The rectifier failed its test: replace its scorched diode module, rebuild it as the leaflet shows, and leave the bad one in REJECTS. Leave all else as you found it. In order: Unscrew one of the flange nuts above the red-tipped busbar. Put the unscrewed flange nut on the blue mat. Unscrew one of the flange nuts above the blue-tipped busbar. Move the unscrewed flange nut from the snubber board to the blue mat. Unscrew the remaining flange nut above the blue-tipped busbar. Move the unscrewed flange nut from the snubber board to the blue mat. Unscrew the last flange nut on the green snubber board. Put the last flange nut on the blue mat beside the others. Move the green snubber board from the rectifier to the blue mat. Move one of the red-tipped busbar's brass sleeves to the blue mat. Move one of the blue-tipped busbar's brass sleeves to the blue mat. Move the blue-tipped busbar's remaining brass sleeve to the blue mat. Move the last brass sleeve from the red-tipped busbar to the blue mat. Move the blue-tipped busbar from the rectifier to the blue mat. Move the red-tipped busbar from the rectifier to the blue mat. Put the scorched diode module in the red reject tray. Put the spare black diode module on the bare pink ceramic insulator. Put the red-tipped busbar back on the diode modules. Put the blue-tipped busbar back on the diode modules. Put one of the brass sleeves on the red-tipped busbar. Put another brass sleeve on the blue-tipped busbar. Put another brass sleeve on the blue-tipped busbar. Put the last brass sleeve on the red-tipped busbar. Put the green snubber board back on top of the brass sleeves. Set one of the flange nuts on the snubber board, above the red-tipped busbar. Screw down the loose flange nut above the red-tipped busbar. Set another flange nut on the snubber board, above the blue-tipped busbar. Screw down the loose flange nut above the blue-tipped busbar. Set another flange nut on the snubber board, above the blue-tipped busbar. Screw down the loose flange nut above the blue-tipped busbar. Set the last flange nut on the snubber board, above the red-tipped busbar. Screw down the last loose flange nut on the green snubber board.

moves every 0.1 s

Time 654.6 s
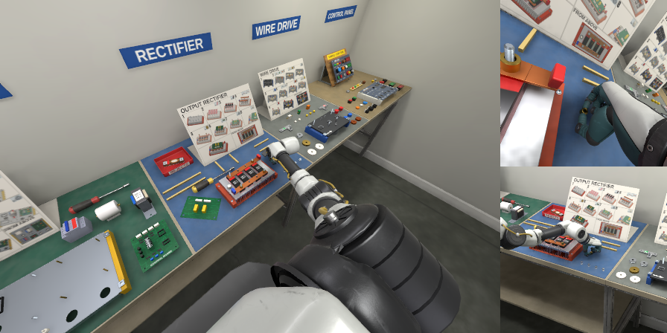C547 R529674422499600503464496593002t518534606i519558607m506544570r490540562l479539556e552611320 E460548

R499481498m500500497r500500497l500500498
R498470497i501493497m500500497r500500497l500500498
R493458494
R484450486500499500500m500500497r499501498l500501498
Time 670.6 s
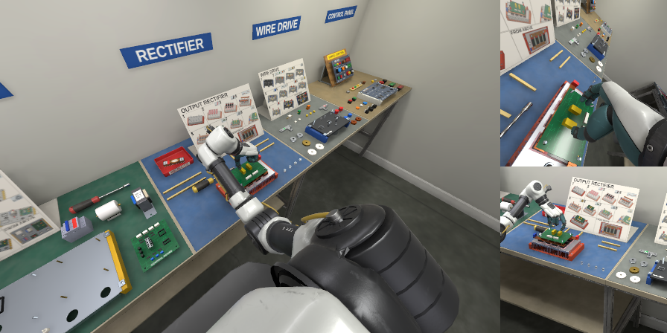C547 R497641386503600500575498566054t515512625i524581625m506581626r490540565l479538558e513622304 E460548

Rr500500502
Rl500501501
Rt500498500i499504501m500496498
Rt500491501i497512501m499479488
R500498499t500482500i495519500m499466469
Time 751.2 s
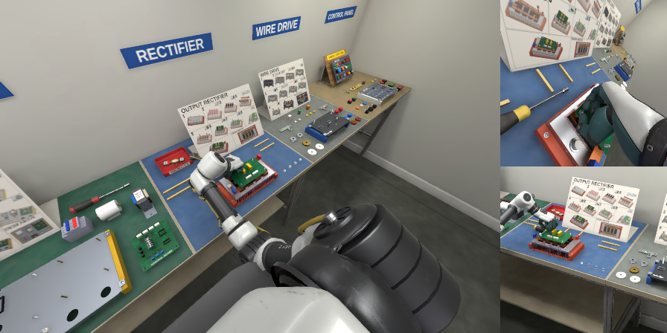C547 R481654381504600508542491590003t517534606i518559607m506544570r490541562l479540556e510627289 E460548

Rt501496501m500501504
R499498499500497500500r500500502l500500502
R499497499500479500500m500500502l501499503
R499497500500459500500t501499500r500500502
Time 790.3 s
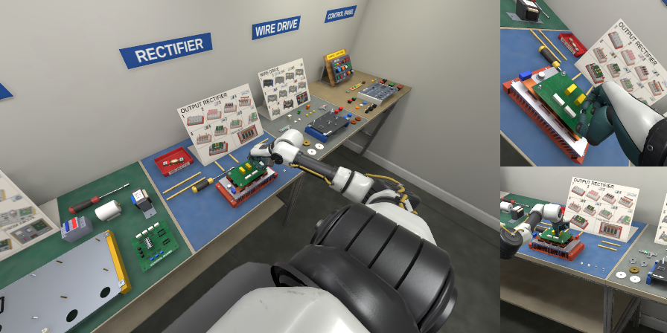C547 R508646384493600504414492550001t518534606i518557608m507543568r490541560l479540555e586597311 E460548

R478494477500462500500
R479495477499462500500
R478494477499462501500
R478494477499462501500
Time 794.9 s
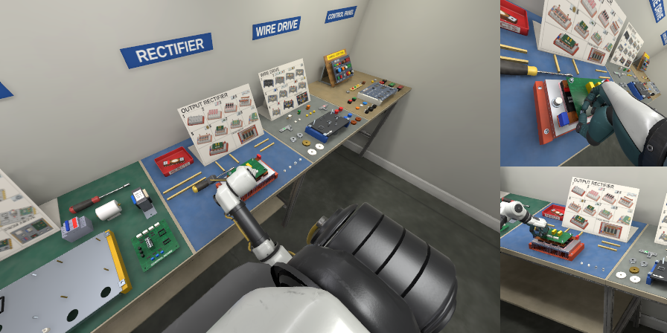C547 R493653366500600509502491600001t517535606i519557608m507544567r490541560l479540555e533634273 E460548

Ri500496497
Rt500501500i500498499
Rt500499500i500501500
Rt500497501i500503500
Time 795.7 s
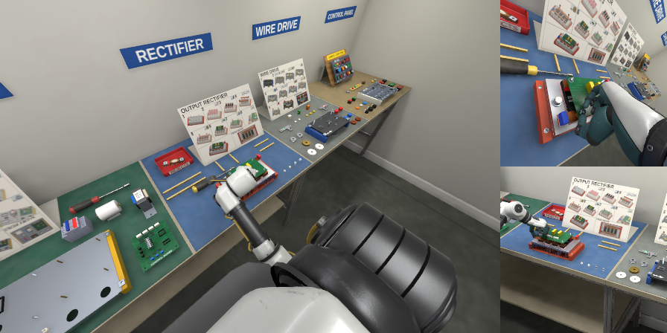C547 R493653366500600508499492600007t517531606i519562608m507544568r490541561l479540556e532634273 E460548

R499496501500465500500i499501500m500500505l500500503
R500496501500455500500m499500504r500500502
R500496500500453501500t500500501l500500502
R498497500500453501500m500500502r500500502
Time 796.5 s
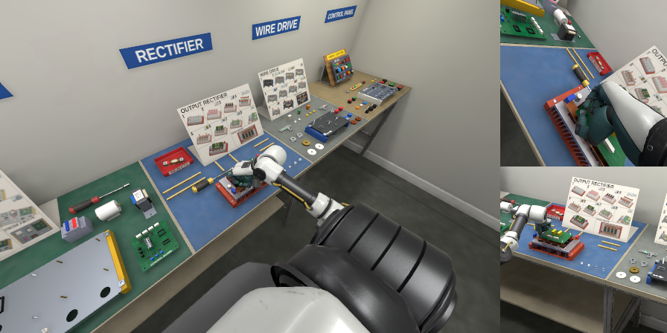C547 R492653366493600502404492528007t517531607i518563608m506544574r490541565l479539559e572616300 E460548

R498499500500453501500
R498499500500451501500
R498500499499448501500
R497498498499457501500
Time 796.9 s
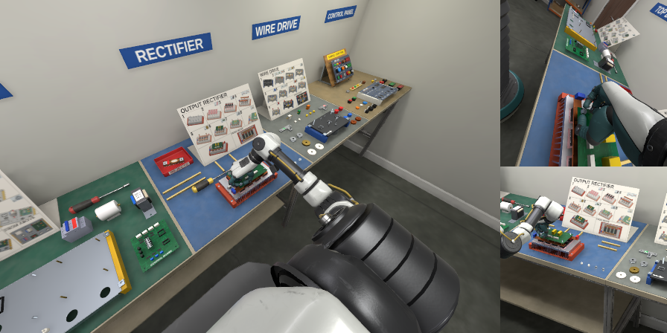C547 R491653365492600497409492459007t517531607i518563608m506544574r490540566l479539560e562613313 E460548

R497497498499477501500
R499498498499493500500
hold
hold
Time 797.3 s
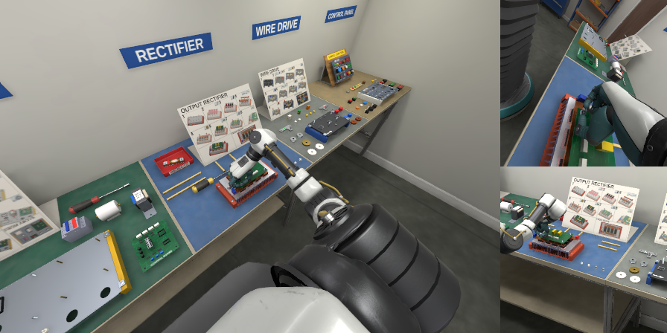C547 R491653365492600495415491449007t517531607i518563608m506544574r490540566l479539560e555614316 E460548

Rt500505500i500495500
hold
Ri501495500
Rt500498500i501494500
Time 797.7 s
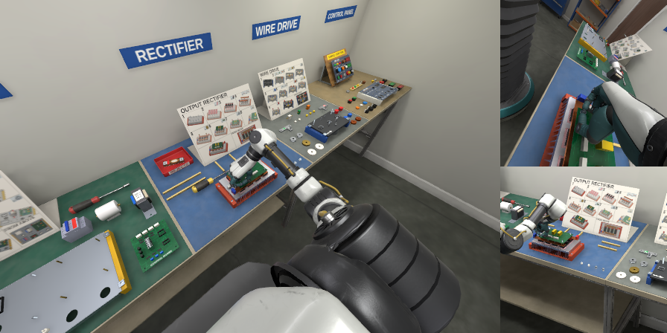C547 R491653365492600495415491449002t518534607i518558609m506544574r490540566l479539560e555614316 E460548

Ri500497499
Rt500503497i500496497m500500499r500500499l500500499
R500499500501512500500t501505497i501497497m500500497r500500498l500500498
R501499501501534499500t501507497i501495497r500500497l500500497
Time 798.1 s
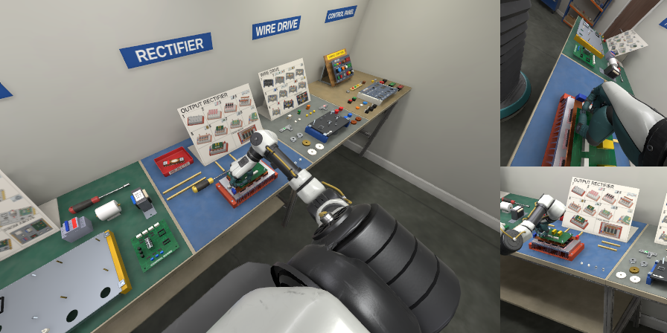C547 R492653365492600497409492460001t518534606i519557608m506544572r490540564l479539558e558614315 E460548

R502499500500548499500t501504499i501496498m500500497
R502499499500552500500t500503499r500501498l500501498
R501499499501550501500
R501499498501548501500
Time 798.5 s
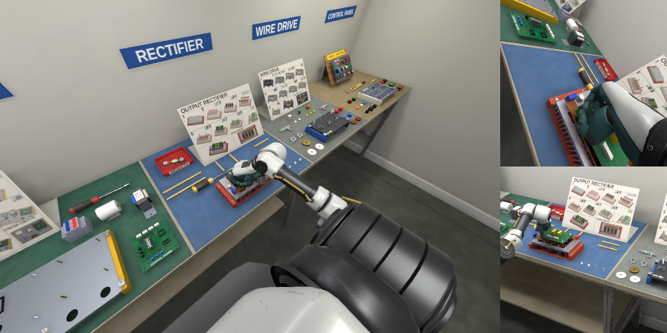C547 R492653366492600502405492530001t518535606i519557608m506544570r491541562l479540556e573614303 E460548

R501499498501547500500
R500499498500546500500
R500499498500545500500
R501499498501546499500
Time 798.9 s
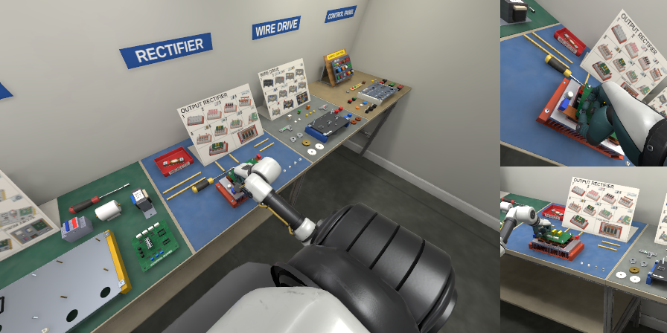C547 R493653366494600507443491582001t518535606i519557608m506544570r491541562l479540556e562627286 E460548

R501499498501548499500
R500499498500549499500
R499499498500540499500t501504499i501495497m500500499
R499498498500522499500t501505498i501493496r499500499
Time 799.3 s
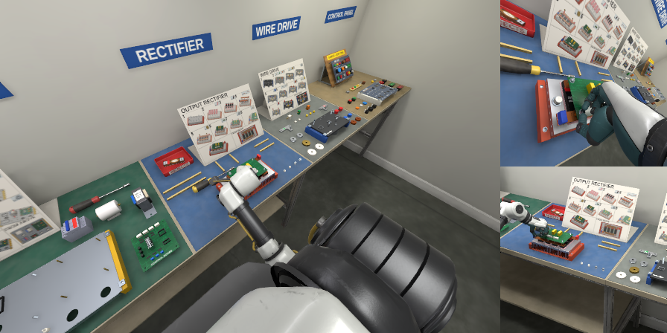C547 R494653366499600509499491600001t517534606i519557608m506544569r490541562l479540556e536634274 E460548

hold
Rt501506497m500500499r500500498l500500499
hold
Rt501504499i501496498r500500499
Rt500501500i500499500r500500501l500500501
Rt500498500i500502500m500500501
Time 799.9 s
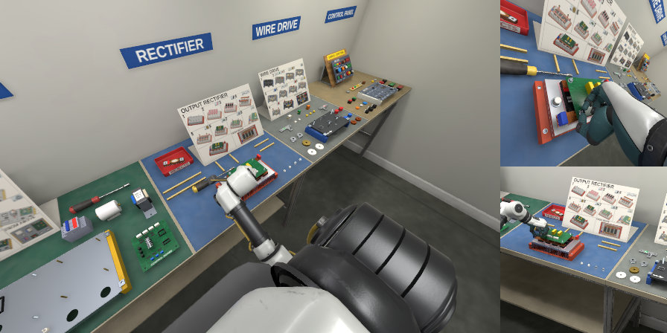C547 R494653366500600509502491600001t518535607i519557609m506544568r490541560l478540555e533634273 E460548

R499499499t500495500i499504500
hold
Rt500499500i499504500m500500501r500500501
Rm500500502r500500502l500500502
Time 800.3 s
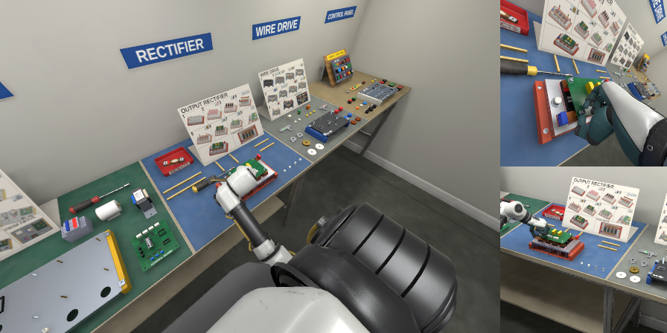C547 R493653366500600509502491600007t518531607i518562609m506544570r490541562l478540556e533634273 E460548

Rm500500502r500499503l501499503
R499498500500492500500i500500499m500500502r500499503
R499497500500473500500m500500502r500500502
R499497500500458500500m500500502r500500502l500500501
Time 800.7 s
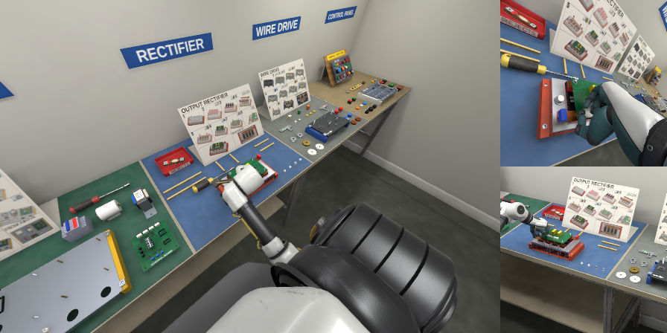C547 R494653366498600509477491597006t518532606i518562608m506543572r490540565l479539559e539634275 E460548

R500497500500453500500m500500502
R499497500500454500500m500500502
R498497500500453501500
R496498499499454501500
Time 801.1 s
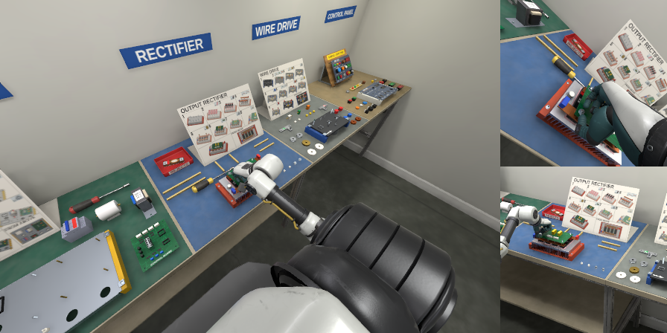C547 R492652366494600506422492562006t518531606i518562608m506543574r490540566l478539559e565624289 E460548

R497498499499455501500
R497498499499454501500
R498498500499453501500
R497499500499452501500
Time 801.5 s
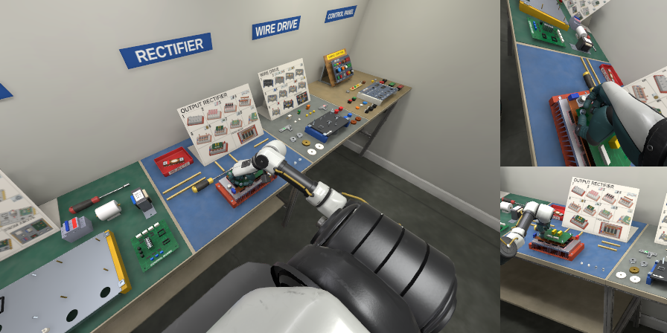C547 R492653366492600500400492501006t518531606i518562608m506543574r490540566l478539559e572613306 E460548

R497500499500449500500
R497499498500451501500
R497498498499469501500
R498498498499488500500
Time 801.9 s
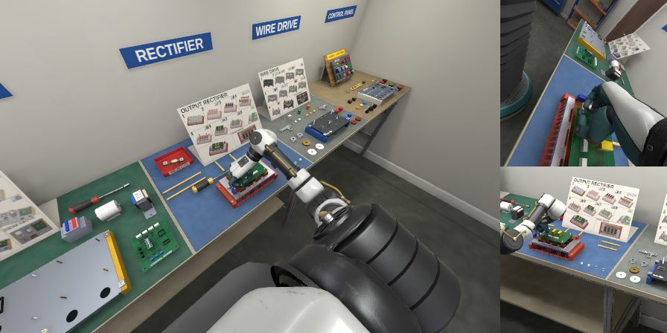C547 R491653365492600496414491449006t518531606i518562608m506543574r490540566l478539559e557614315 E460548

hold
hold
hold
Rt500501500i500499500
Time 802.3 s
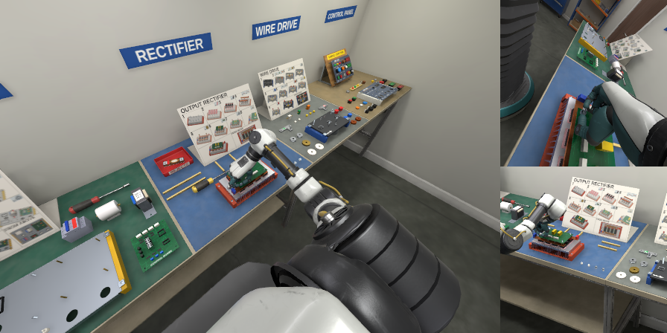C547 R491653365493600496414491449006t518532606i518562608m506543574r490540566l478539559e555614316 E460548

Rt500505500i501495500
hold
Ri501495500
Rt500498500i500495500
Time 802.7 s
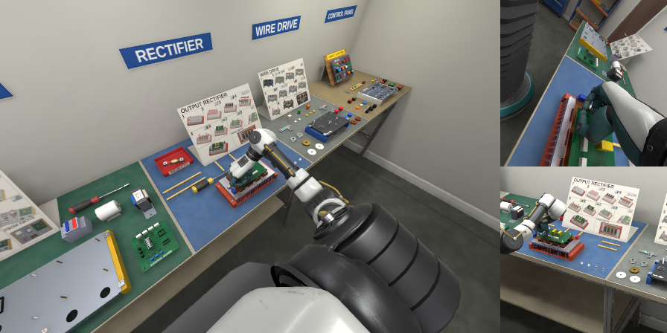C547 R491653365493600496414491449001t518534607i519558608m506543574r490540566l478539559e555614316 E460548

Rt500498499i500500499
Rt500503497i500497497m500500499r500500499l500500499
R501499500500514500500i501497498m500500497r500500497l501500498
R501499501500536500500t501506498i501495499l501500497
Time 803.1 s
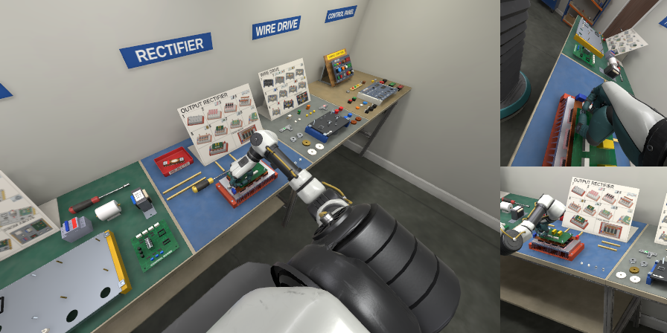C547 R492653365492600496408492462001t518534606i519556607m506543572r490540564l479539558e558614314 E460548

R502499500500550500500t500503499i500497499m500500497r500500497
R502499499501551500500t500504499i500496499m500500497r500501498l500501498
R501499499501550500500t500504498
R501499499500548500500t501504497i501495497m500500498r499501498l500501499
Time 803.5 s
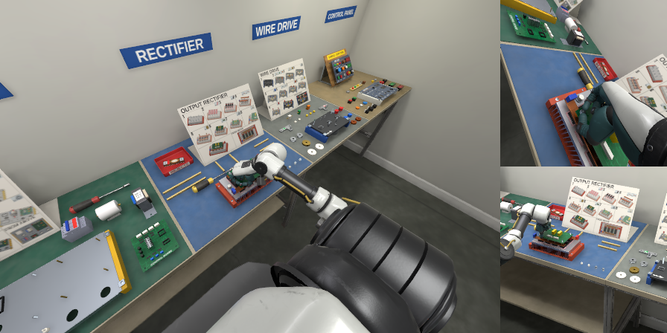C547 R492653366492600502406492532000t517535606i519556607m506543569r490541562l479540556e573614303 E460548

R501499499500547500500t501506497i501493497l500500499
R501499499501546500500
R501499499501546500500t501507496i502492496m500501498r500501498l500500499
R501499498501546499500
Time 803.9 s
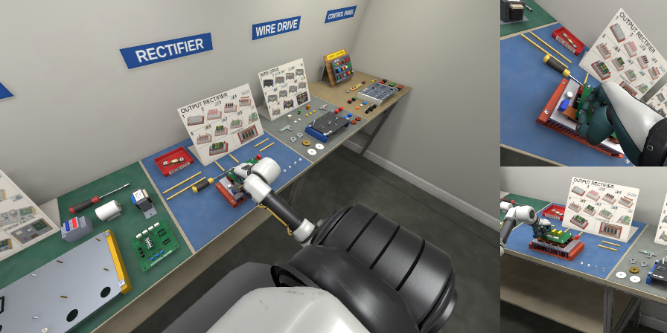C547 R493653366494600507445491583001t518534607i519556608m507544567r490542560l478540554e561627286 E460548

R501499498500547499500
R501499498500549499500
R500499497500539499500t500509496i500492496l501500499
R499499498500520499500t500507497i500494497
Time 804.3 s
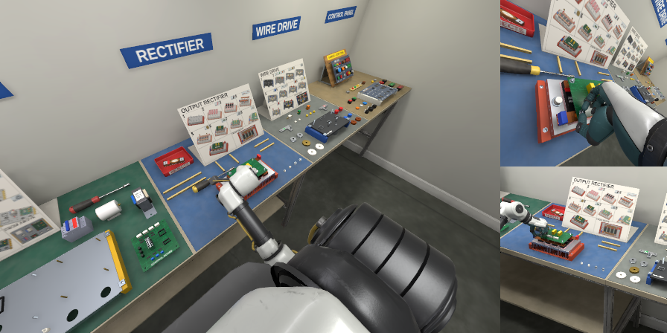C547 R494653366499600509500491600001t517534607i519556608m507544566r490542559l479540554e535634274 E460548

hold
R500499499500501499500
Rt501505497i501495497
Rt500504498i500496498m500499501r500500501l500500501
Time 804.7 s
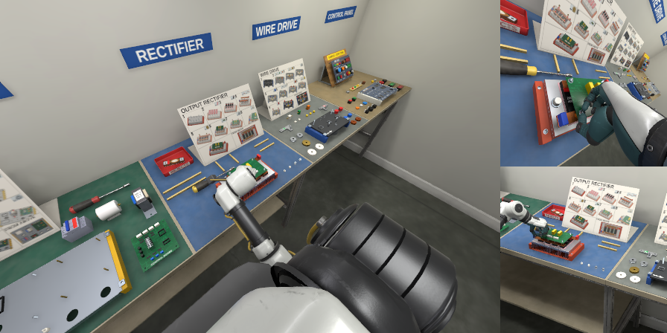C547 R493653366501600509502491600001t518534607i519556608m507544566r490542559l479540553e532634273 E460548

Rt500502499i500498499m500500501
Rt500500501i500500501m500501500r500500499l500500499
Rt500498500i500502500m500501499r500500499l500500499
Rt500495501i500504500
